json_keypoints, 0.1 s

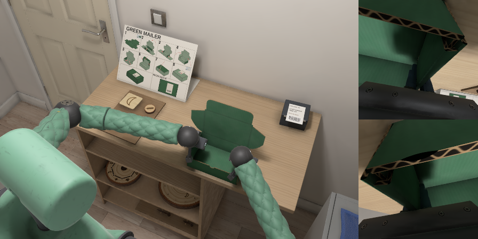R 791 -286 905, 54 0 -84, 0 100 0, 9. L 792 -61 916, 55 0 -84, 0 100 0, 9. Base. Camera -116 -422 2172, 60 30 -75, 43 -90 -2
{"right": {"points": [726.2, -285.5, 1006.2, 790.5, -300.4, 904.9, 790.6, -271.4, 904.9]}, "left": {"points": [726.4, -61.1, 1015.9, 792.4, -46.5, 915.7, 792.3, -75.3, 915.6]}, "base": [0.0, 0.0, 0.000]}

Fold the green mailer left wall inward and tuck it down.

{"right": {"points": [725.6, -285.1, 1006.2, 790.5, -295.3, 905.3, 790.5, -275.3, 905.3]}, "left": {"points": [726.2, -62.2, 1012.6, 791.9, -47.7, 912.3, 791.9, -75.6, 912.1]}}
